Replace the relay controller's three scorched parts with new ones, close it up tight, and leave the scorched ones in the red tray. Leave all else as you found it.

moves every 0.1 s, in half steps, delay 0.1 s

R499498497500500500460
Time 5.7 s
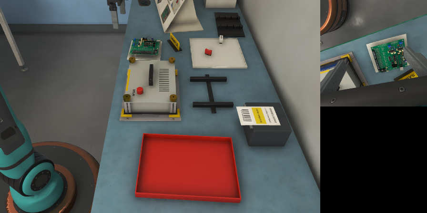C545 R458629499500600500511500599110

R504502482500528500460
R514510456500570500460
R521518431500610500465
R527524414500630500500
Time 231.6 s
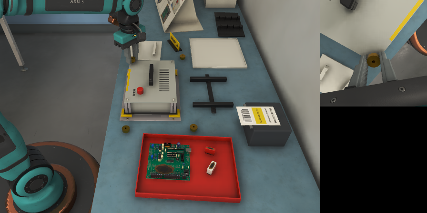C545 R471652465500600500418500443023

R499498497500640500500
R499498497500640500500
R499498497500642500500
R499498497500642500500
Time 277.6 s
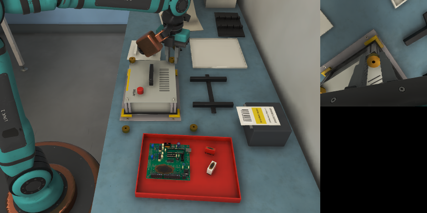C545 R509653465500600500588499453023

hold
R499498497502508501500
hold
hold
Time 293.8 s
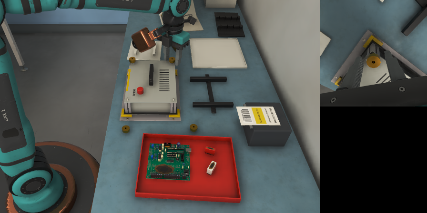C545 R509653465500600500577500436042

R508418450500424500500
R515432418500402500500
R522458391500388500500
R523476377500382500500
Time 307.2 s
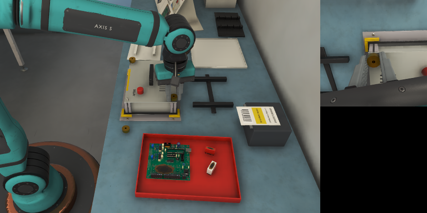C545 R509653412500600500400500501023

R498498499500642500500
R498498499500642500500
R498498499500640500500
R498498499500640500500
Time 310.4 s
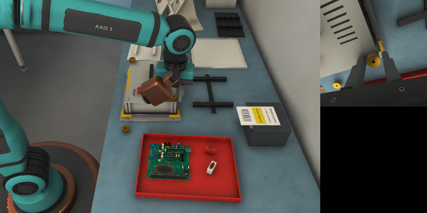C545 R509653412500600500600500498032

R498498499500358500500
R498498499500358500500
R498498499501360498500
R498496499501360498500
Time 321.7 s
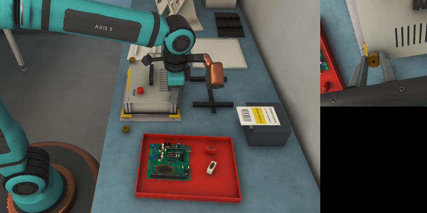C545 R509653412500600500506500600023

R498498499499642502500
R498498499499642502500
R498498499499640502500
R498498499499640502500
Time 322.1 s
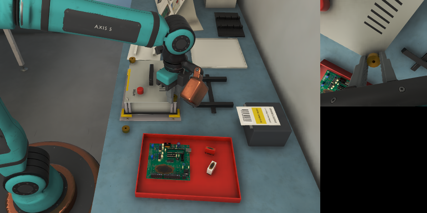C545 R509653412500600500583500556023

R498498499499640502500
R498498499499642502500
R498498499499642502500
R498498499500642500500
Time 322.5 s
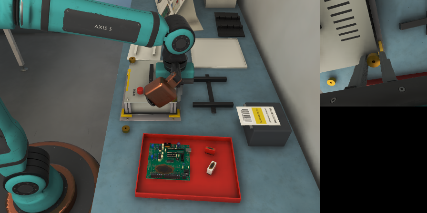C545 R509653412500600500599500489023

R498498499502640501500
R498498499502612501500
R498498499502570501500
hold
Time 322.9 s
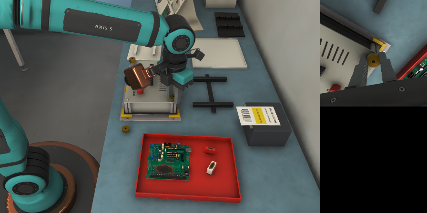C545 R509653412500600500557500418023

hold
hold
R498498499502494501510
R498498499502464501509
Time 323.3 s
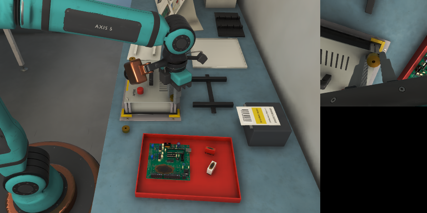C545 R509653412500600500551500414025

R498498499500428500500
R498498499500392500500
R498498499500372500500
R498498499500364500500
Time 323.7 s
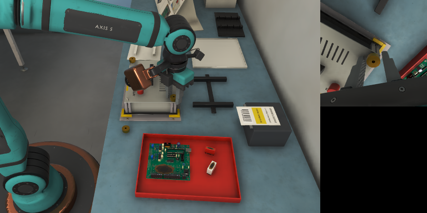C545 R509653412500600500582500442032

R498498499500360500500
R498498499501360498500
R498498499501358498500
R498498499501358498500
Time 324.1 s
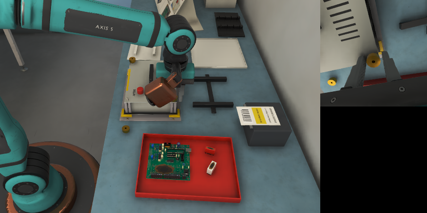C545 R509653412500600500598500518032

R498496499500358500500
R498496499500360500500
R498498499500360500500
R498498499501360498500
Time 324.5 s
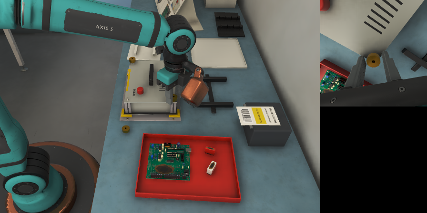C545 R509653412499600500554501584032

R498498499501358498500
R498498499501358498500
R498498499501360498500
R498498499500360500500
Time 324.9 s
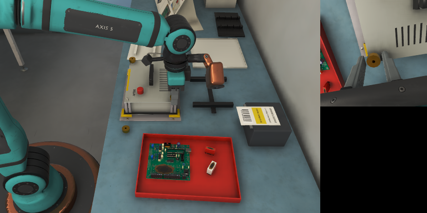C545 R509653412500600500476500597032

R498496499500360500500
R498498499500358500500
R499498497502358501500
R499498497502358501500
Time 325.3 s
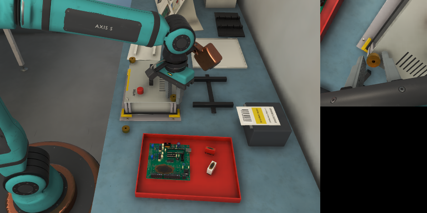C545 R509653412500600499413501550032

R499498497502360501500
R498498499500360500500
R498498499500360500500
R498496499500360500500
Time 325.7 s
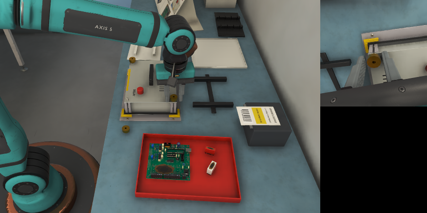C545 R509653412500600500404500471032

R498496499500360500500
R498498499500358500500
R498498499500358500500
R498498499499386502500
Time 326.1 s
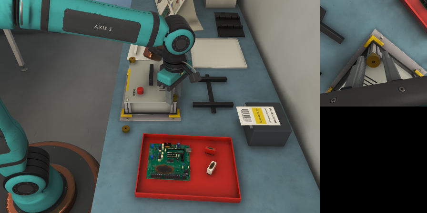C545 R509653412501600500455500411032

R498498499499432502500
hold
R498498499500494500500
hold
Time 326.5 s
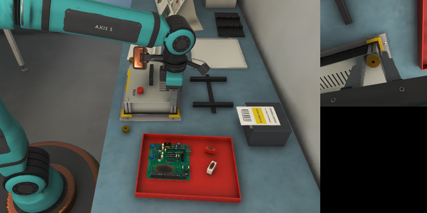C545 R509653412500600500494500400032

hold
R498498499500536500468
R498498499500574500500
R497498501500612500500
R498498499500630500500
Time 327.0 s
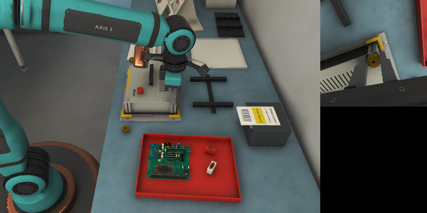C545 R509653412500600500471500404024

R498498499500640500500
R498498499500644500500
R498498499500646500500
R500498500500646500500
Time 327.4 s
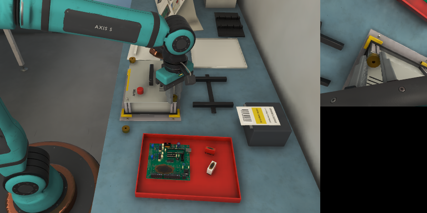C545 R509653412500600500411500454024

R500498500500646500500
R500498500500644500500
R500498500500644500500
R500498500500644500500
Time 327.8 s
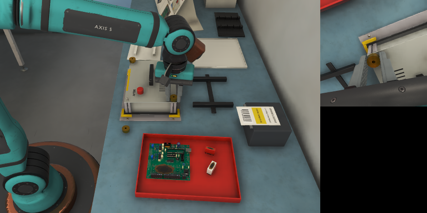C545 R508653412500600500406500535024

R500498500500646500500
R500498500500646500500
R500498500500646500500
R500498500500646500500
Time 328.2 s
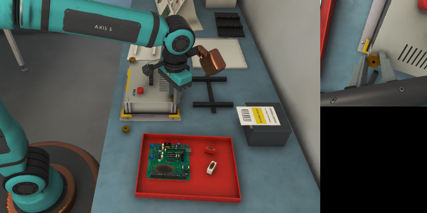C545 R508653412500600500462500593024

R500498500500646500500
R500498500500648500500
R497498501500648500500
R497498501500648500500
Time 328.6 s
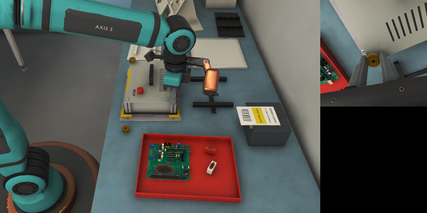C545 R509653412500600500542500591023

R497498501500650500500
R497498501500650500500
R498498499500648500500
R500498500500648500500
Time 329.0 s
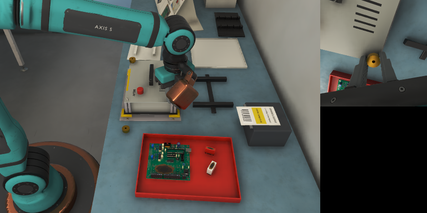C545 R508653412500600500595500530024

R500498500500650500500
R498500499500640500500
R498500499502604501500
R498498499502558501500
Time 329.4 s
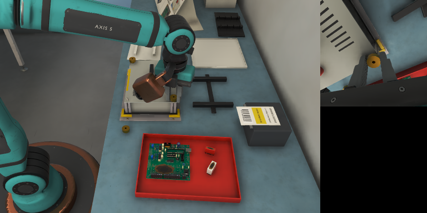C545 R509653412500600499587499450024

hold
hold
R498498499
R498498499500504500500
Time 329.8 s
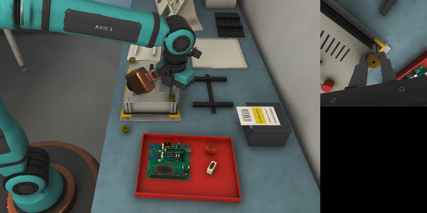C545 R509653412500600500579500438023

R498498499500524500500
R498498499500562500500
R498498499500576500500
R498498499500560500500
hold
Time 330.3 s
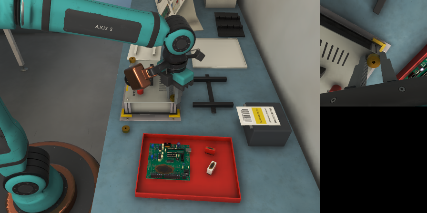C545 R509653412500600500558500418024

hold
hold
R498498499500502500500
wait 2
R498498499500500500519
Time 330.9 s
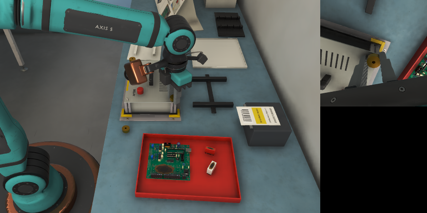C545 R509653412500600500552500414023

hold
hold
hold
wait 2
R496472499500482500500
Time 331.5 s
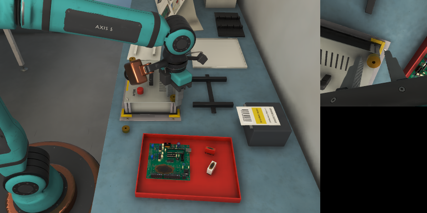C545 R509653412500600500552500414042

R491446497500460500500
R477430487500426500500
R459436479500398500500
R444454471500378500500
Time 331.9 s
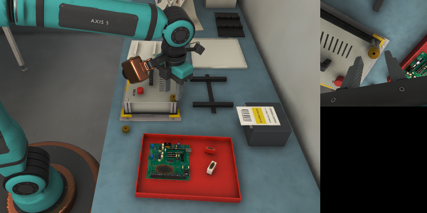C545 R506645411500600500577500437042

R433468467500370500500
R426482463500370500500
R424490462500370500500
R423494459500370500500
